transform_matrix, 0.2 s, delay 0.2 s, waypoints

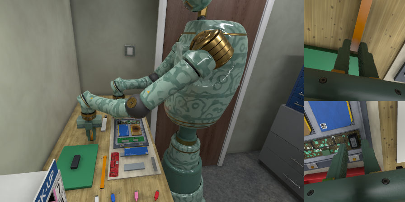R 413 -61 53, 0 0 -100, 97 23 0, 24. L 514 123 32, -1 0 -100, -97 -23 1, 15. Base. Camera 215 784 549, 1 -92 -40, -100 -3 6
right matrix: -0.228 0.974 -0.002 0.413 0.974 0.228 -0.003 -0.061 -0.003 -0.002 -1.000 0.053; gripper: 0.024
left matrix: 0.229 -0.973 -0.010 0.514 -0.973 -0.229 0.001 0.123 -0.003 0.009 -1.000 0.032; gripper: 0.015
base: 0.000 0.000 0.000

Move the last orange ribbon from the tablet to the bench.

right matrix: -0.228 0.974 -0.005 0.412 0.974 0.229 0.005 -0.060 0.006 -0.004 -1.000 0.053
left matrix: 0.236 -0.972 0.004 0.517 -0.972 -0.236 0.000 0.123 0.001 -0.004 -1.000 0.030; gripper: 0.009
